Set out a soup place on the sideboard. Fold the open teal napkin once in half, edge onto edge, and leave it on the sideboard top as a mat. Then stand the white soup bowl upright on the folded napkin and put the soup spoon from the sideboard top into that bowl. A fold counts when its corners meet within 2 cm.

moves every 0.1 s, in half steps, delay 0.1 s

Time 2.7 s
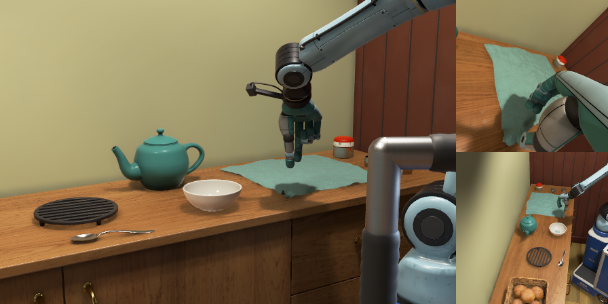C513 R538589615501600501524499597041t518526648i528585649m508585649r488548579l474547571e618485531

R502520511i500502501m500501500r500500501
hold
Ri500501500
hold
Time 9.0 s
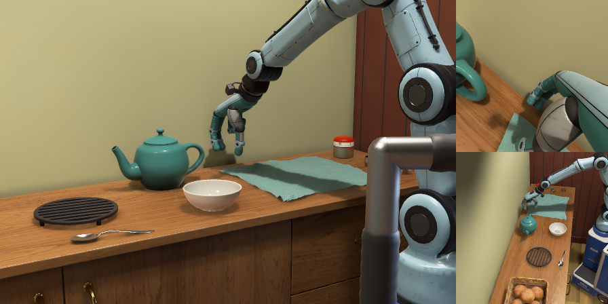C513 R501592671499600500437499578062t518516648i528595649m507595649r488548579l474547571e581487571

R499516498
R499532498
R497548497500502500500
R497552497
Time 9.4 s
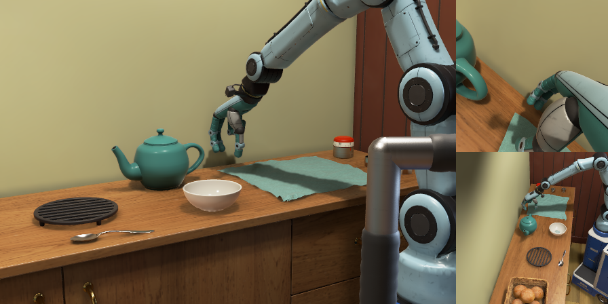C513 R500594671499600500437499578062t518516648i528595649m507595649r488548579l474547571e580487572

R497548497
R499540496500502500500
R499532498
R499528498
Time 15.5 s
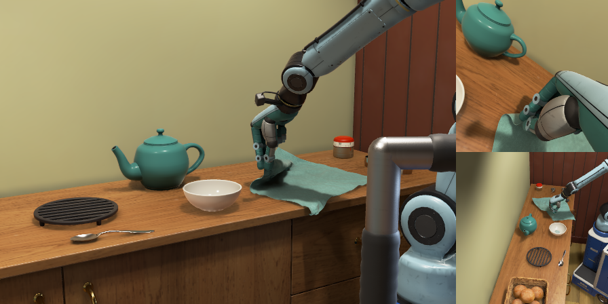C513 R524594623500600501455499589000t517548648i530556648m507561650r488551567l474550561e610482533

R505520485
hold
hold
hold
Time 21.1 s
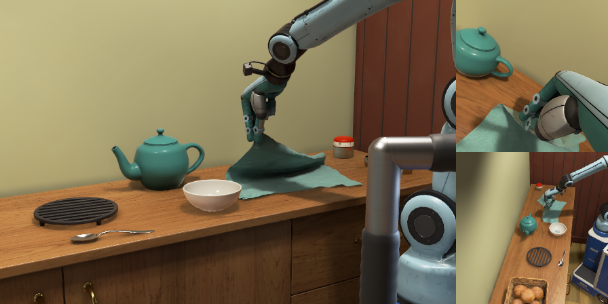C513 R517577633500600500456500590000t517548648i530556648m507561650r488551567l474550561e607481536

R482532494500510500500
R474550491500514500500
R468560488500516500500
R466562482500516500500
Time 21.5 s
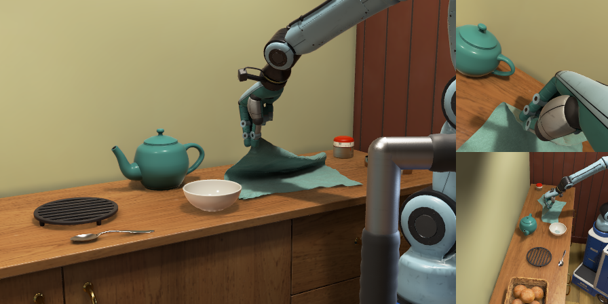C513 R515581632500600500460500592000t517548648i530556648m507561650r488551567l474550561e605481538

R463564479500518500500
R463560472500518500500
R463558469500518500500
R468548469500516500500
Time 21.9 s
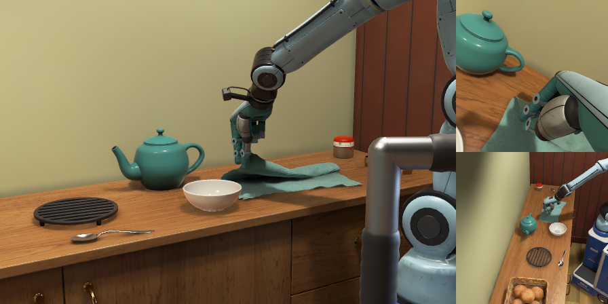C513 R509592629500600500470500595000t517548648i530556648m507561650r488551567l474550561e599483544

R475538474500512500500
R484522485
hold
R497504497
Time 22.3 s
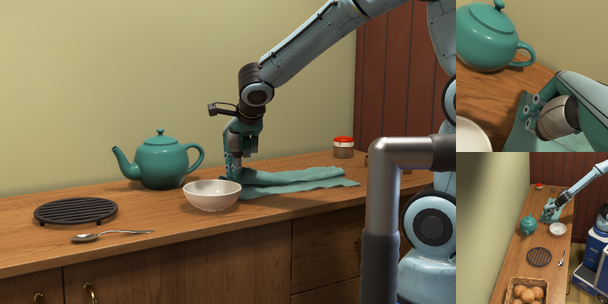C513 R504599624500600500477500597000t517548648i530556648m507561650r488551567l474550561e594484546

hold
hold
hold
R500510497
R499522493e490498506
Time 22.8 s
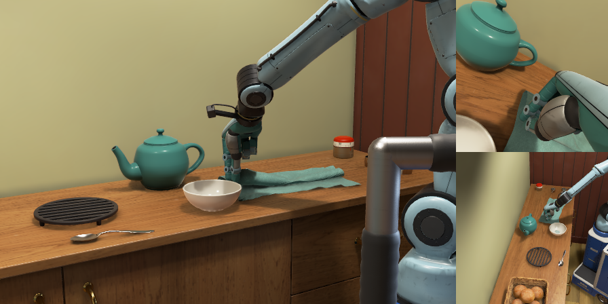C513 R504599624500600500477500597000t517548648i530556648m507561650r488551567l474550561e593484546

R499530490
R499528490
hold
R500510497
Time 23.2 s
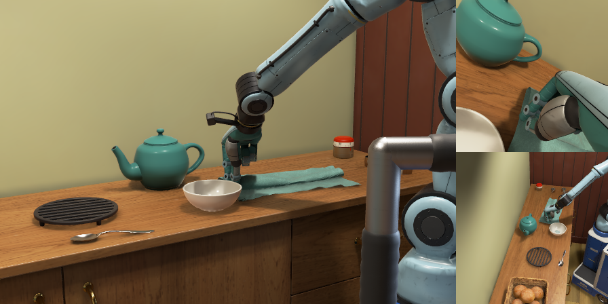C513 R504604622500600500477500597000t517548648i530556648m507561650r488551567l474550561e591484547

hold
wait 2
Rt505533485m499483490
Rt504524489i495492496m499489493r500499502l501499502
Rt502506497i498504500m501501497r500499503l501498506
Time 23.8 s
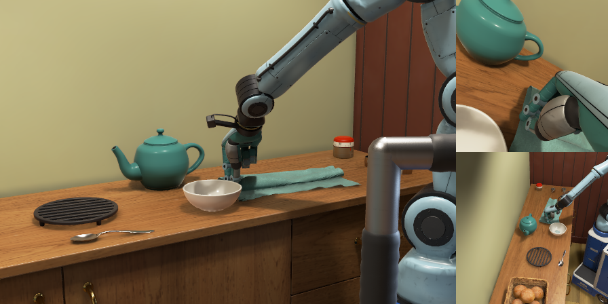C513 R504605622500600500477500597000t517548648i530556648m506561650r488551567l474550561e591485548

Rt501493499i499513501m501510499r500497510
Rt501490501i499514501m501510500l501498507
Rt500488502i499513500m501509501l500499505
Rt500495501i499505500m500503501r500500503l500499503
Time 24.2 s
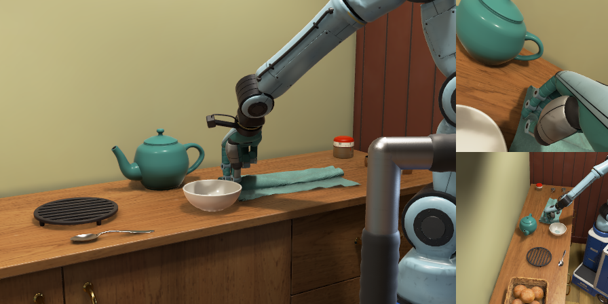C513 R504605622500600500477500597007t518544647i529567649m507569648r488548576l475547568e591485548

Rt500499500
Rt500501500i500498500m500499500
Rt500501500
R500496500
R500482500
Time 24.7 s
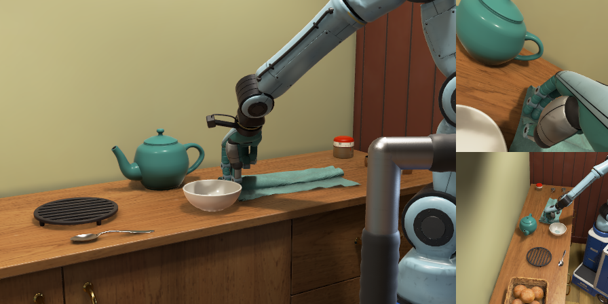C513 R504605622500600500477500597015t518539648i528572649m508572649r488548578l474546571e591485548

R500466500
R500450500
R500444506
R495450522
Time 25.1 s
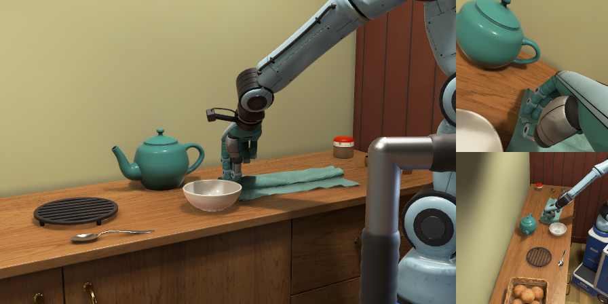C513 R504600622500600500477500597014t518539648i528571649m508572649r488548578l474546571e593484546

R491462536
R488476544
R490486540
R495494528
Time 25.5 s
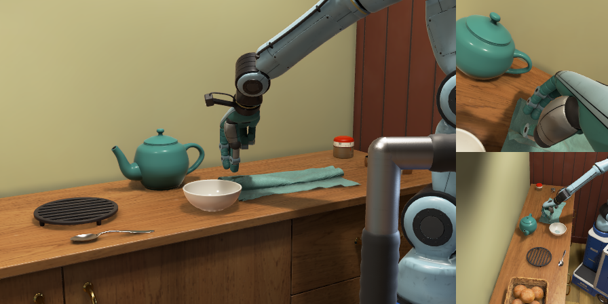C513 R503593627500600500477500597014t518539648i528571649m508572649r488548578l474546571e593483546

hold
hold
hold
R500500500
hold
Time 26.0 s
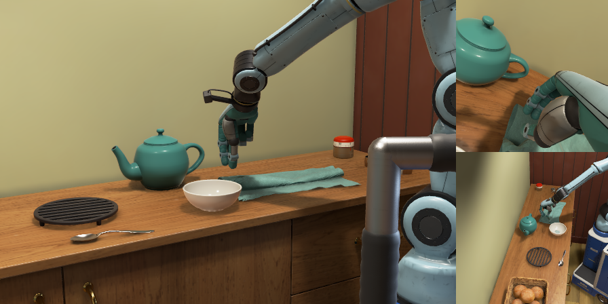C513 R502592631500600500477500597014t518539648i528571649m508572649r488548578l474546571e592483548

R503508503500502500500
R505522509497502500500
R509538513
R510546515497502500500
R510546512497502500500
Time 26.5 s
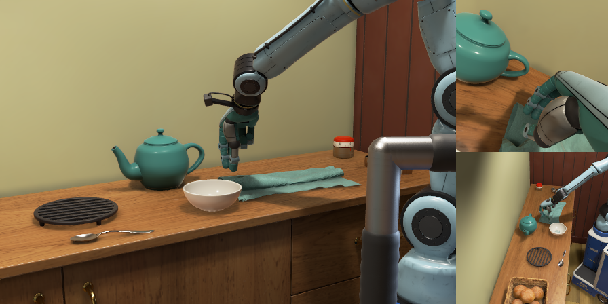C513 R503596632500600499478501598014t518539648i528571649m508572649r488548578l474546571e590484550

R506540508
R503534503
R501530502
R502526499
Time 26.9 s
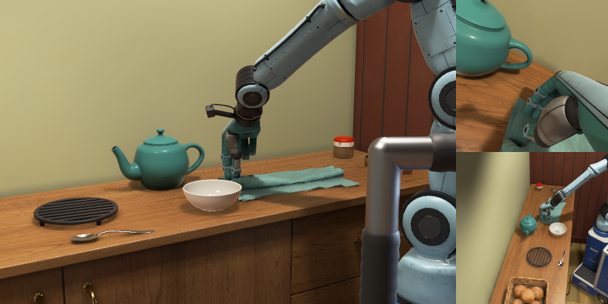C513 R504602633500600498479503598014t518539648i528571649m508572649r488548578l474546571e587485552

hold
hold
R500500500
hold
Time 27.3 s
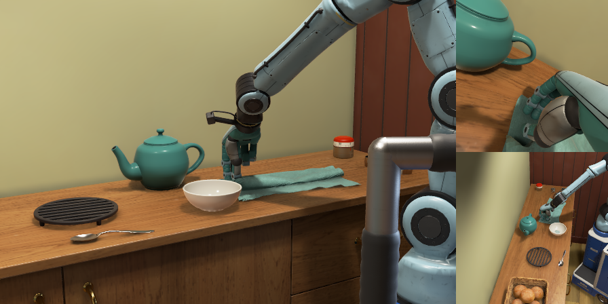C513 R504605633500600498479502598014t518539648i528571649m508572649r488548578l474546571e586485553

hold
R500500497t500497500i500504500m500503500
R502500496t500493500i500507500m500507500
R502500493t500490500i500510500m500510500
R502500493503500500500t500489500i500511500m500511500
R501500492t500489500i500511500m500511500
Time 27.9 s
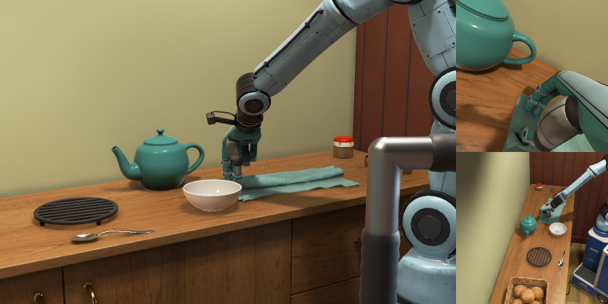C513 R504605633500600498479502598031t518531648i528580649m508580649r488548578l474546571e587485552

R502500490t500489500i500511500m500511500
R502500490t500489500i500511500m500510500
R502500490t500489500i500511500m500510500
R501498492t500489500i500510500m500510500
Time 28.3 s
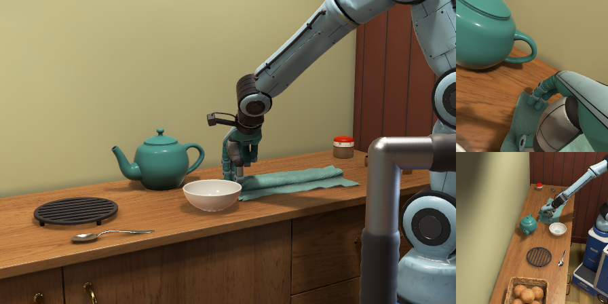C513 R504606631500600499479501598062t518516648i528596649m508596649r488548578l474546571e588485551

R501498492t500489500i500510500m500511500
R502498493t500489500i500511500m500511500
R502500493t500489500i500511500m500511500
R502500493t500489500i500511500m500511500
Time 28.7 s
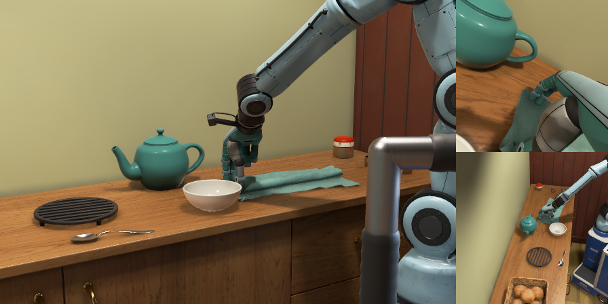C513 R505605630500600499479501598087t518504648i528608649m508608649r488548578l474546571e588485551

R502500490t500489500i500510500m500511500
R502500490t500490499i500505501m500510500
R503500492501500502500i500502501
R502502493i500503499
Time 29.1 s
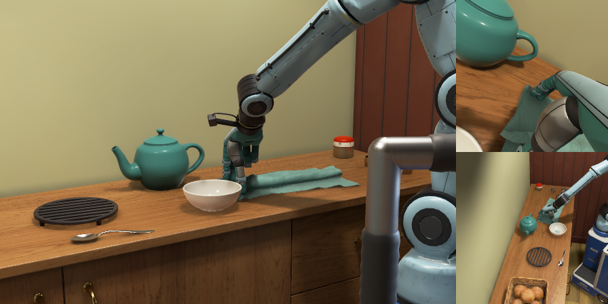C513 R505605628500600499479501598114t517489648i528620650m508622649r488548578l474546571e589485550

R502500493
R501500492
R502500490
R502500490
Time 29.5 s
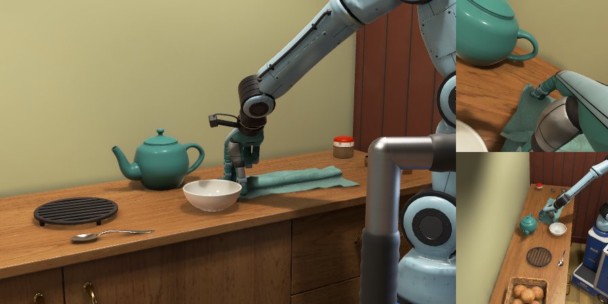C513 R505605627500600500479500598114t517488647i528618650m508623649r488548578l474546571e590485549

R501500492
R502500493
R502500493
R503500492
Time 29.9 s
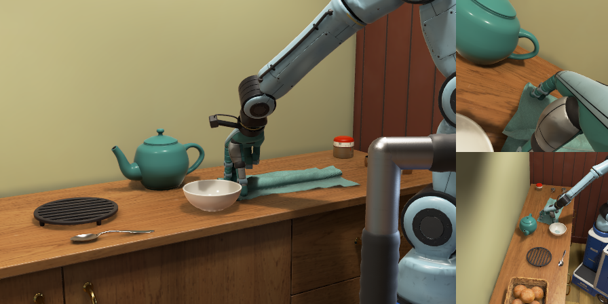C513 R505606626500600500479500598114t517488647i528618650m508623649r488548578l474546571e591485548

R501500492
R501500492
R502500493
R503500492
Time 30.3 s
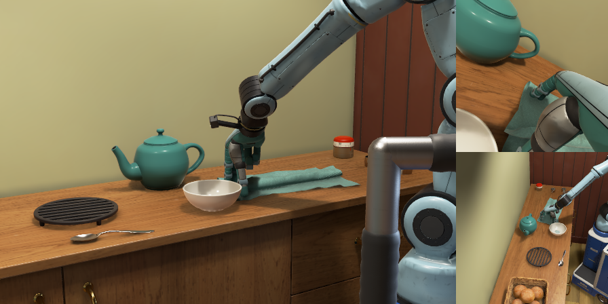C513 R506606624500600500479500598114t517488647i528618650m508623649r488548578l474546571e591485548

R503500492
R502500490
R501500492
R501500492
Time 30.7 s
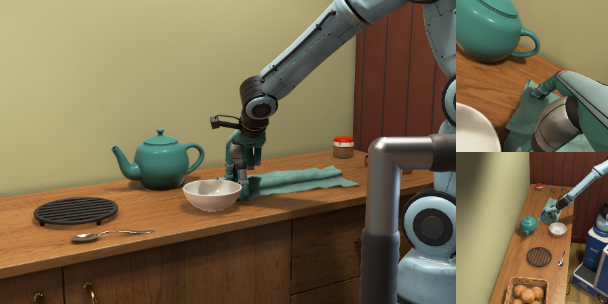C513 R506606623500600500479500598114t517488647i528618650m508623649r488548578l474546571e592485547

R502500493
R502498493
R502498493
R501498492
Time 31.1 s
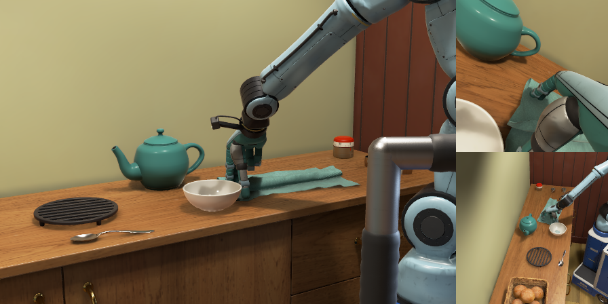C513 R506606622500600500479500598114t517488647i528618650m508623649r488548578l474546571e593485547

hold
hold
R502500499
hold
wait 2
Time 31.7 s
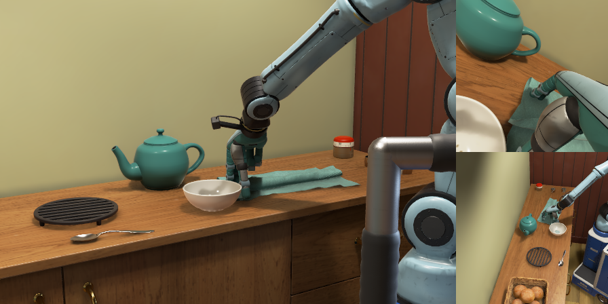C513 R507605621500600500479500598114t517488647i528618650m508623649r488548578l474546571e593485546

R500488500
R501474502
R503456503
R503448503
R503450503
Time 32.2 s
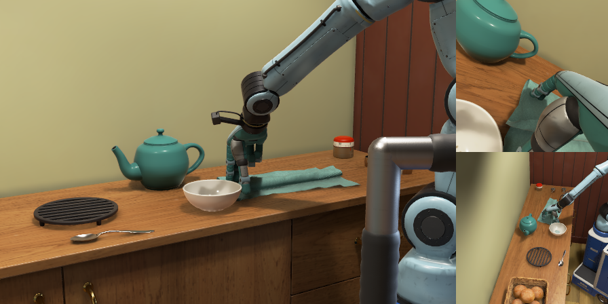C513 R507602621500600500479500598114t517488647i528618650m508623649r488548578l474546571e595484545

R501460502
R501476502
hold
hold
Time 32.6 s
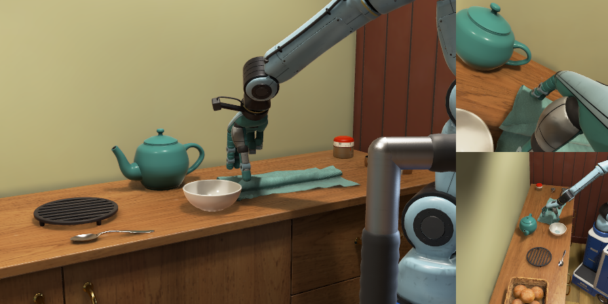C513 R507595621500600500479500598114t517488647i528618650m508623649r488548578l474546571e598483543

hold
R508490509t500504501i500503499m500499500
R517478517502498499500t501507501i500499499m500495500
R528470526502496499500t500510501i500496499m500492500
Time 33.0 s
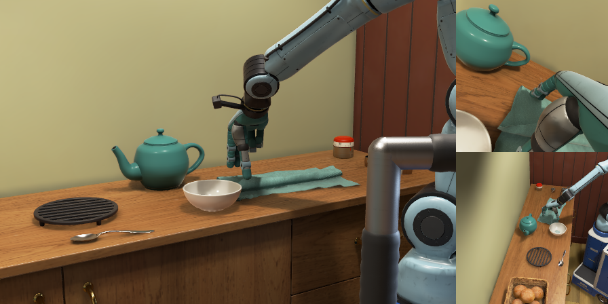C513 R508594622500600499479500598112t518491648i528618650m508623649r488548578l474546571e599483543

R532470531500494500500t500510500i500494499m500490500
R534478531500494500500t500510500i500496498m500490500
R534486531500494500500t500510500i500495499m500490500
R533496530t500510500i500493500m500489500
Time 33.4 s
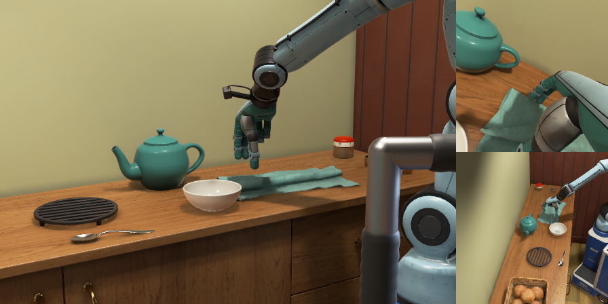C513 R513589627500600500476500597089t518504648i528610650m508610649r488548578l474546571e602482541

R532500531500496500500t500510500i500491500m500489500
R533504530500496500500t500509500i500490500m500489500
R533504530502496499500t500508500i500490500m500490500
R532506528502496499500t500508500i500490500m500490500
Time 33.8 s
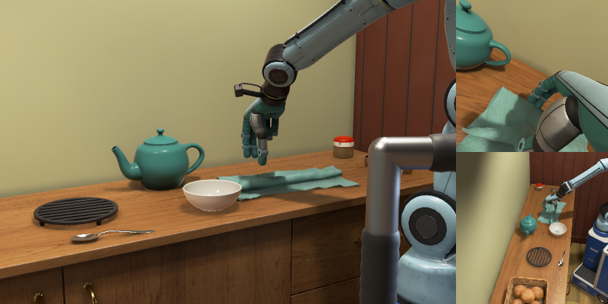C513 R519589633500600499473500596061t518517648i528597650m508594649r488548578l474546571e604482540

R530506529502496499500t500509500i500490500m500489500
R530506529500496500500t500509500i500489500m500489500
R532506528500496500500t500510500i500489500m500489500
R532504528500496500500t500510500i500489500m500489500
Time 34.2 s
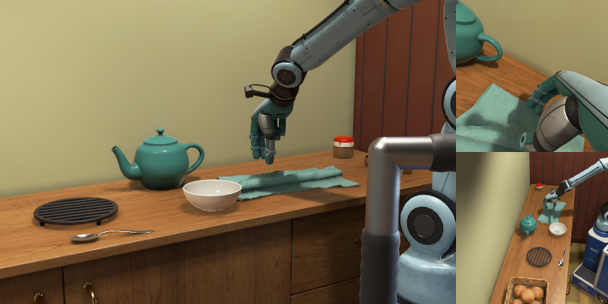C513 R524590637500600500471500596039t518527649i528585650m508582649r488548578l474546571e603482540

R532504528500496500500t500511500i500490500m500494500
R532504528501496502500t500505499m500494499
R533504530501494502500t500505499i500494499
R532504528i500497499m500498499
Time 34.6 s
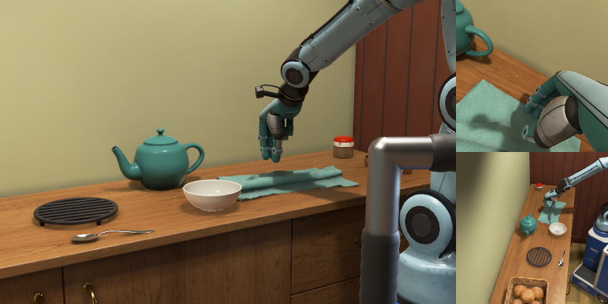C513 R529591642500600500468500595018t518537648i528574650m508572649r488548578l474546571e603482540

R532506528502496499500t501510497i500495498m499496498r500500498l501501498
R532506528502496499500t500501500i500499500m500499500r500499500l501500500
R533506530t500501500r500500501
R532504531500496500500t500506498i499497499m500497499r500500498l500500499
